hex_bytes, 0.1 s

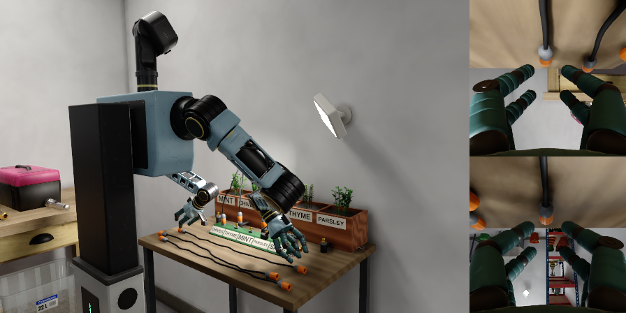R 192 447 1081, 51 73 -45, 67 0 74, 31, tips 19 -23 131, 19 24 131, -19 23 131, -19 -23 131. L -234 445 1470, -54 67 51, -68 0 -73, 31, tips 18 24 131, 19 -24 131, -19 -23 131, -19 24 131. Base. Camera 1305, 0 11 99, 100 2 0

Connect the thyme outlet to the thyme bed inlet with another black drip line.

8098047F9800800800B958008008008008008008008008008008008007FC80480E800800800B8E800800800800800800800800800800800800800800800
